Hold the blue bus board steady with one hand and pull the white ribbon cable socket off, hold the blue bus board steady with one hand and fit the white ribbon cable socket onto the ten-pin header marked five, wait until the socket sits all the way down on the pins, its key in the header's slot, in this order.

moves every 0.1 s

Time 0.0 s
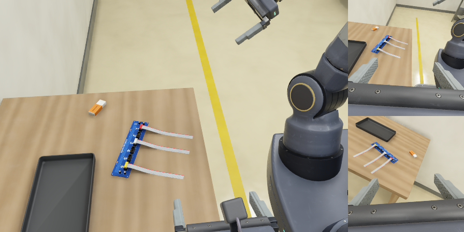C543 R532618463419553476453467582110e609558411 L515622331492541591599498510110e588561288

R501500500500500500460 L501500500500500500460
R497502498500499499460 L499501505499498500460
R492506496500498499460 L495504512499495499460
R484512492499495498500 L490509523497491498500
R477518487499493496460 L485514534496487496460
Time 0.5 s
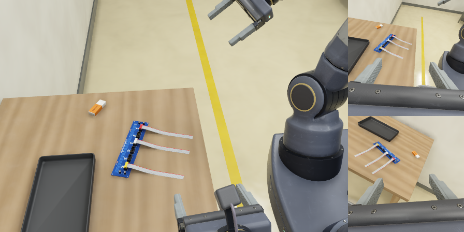C543 R528621461422555471449468580083e609557414 L512625337485544589598497519086e589560288

R471521485499491495460 L482516541495484495460
R470522484499491495460 L481517542494483495460
R470522484499491495460 L481518542494482496460
R470522483499491495460 L481518543494482496469
R470522484499491495467 L481518543494482496500
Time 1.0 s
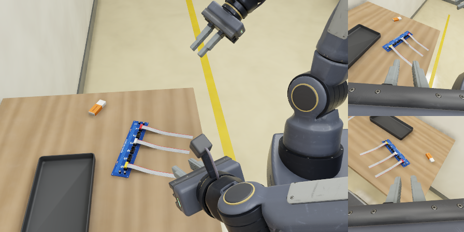C543 R512633452433562458433476571011e601556429 L502634359464554576588492547022e585560290

R470522484499492495500 L481517542494483496500
R471521484499492495500 L482517541495483496500
R471521484499491495500 L483517540495482496500
R473519486499492495500 L484516538495483496500
R476518487499493496500 L486514536495485496500
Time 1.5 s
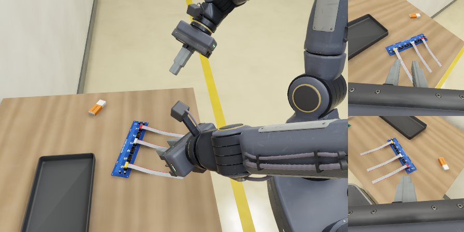C543 R497644445446566448422484560000e587559446 L493644380449564558569491571022e572559303

R478516488499493497500 L487513533496487497500
R478516487499493496500 L487513532496486497500
R476518486500493496500 L485514533495485496500
R475519485500493496500 L485514536495485496500
R474521484499492495500 L484516538495484496500
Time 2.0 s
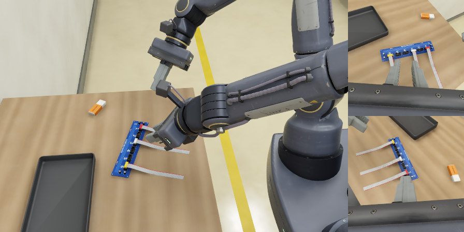C543 R484654438459569441414491550000e571565457 L485651397442572538549493587022e575560344

R474522481499491495500 L483519537494483496500
R476524479499491495500 L481521535494482497500
R481522479499492496500 L482521527495484497500e514565576
R487518483499494497500 L484520517496488497500e509566560
R492514486500496498500 L486518509497490498500e507575553
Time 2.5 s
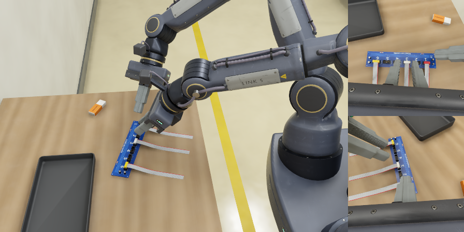C543 R473665429473570434407499537000e553575463 L476662412440579515524499597022e585589387

R495511488500497499500 L489515508e505574542
R497508490 L492512507500498500500e498548522
R498505492 L494509503
hold
R501500499
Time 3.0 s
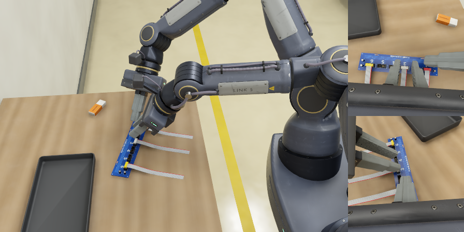C543 R472669425475571434406500535000e548578463 L472667414440579513520500598022e585610398

L501499499
hold
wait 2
R501498499 L501499498
L501498498
hold
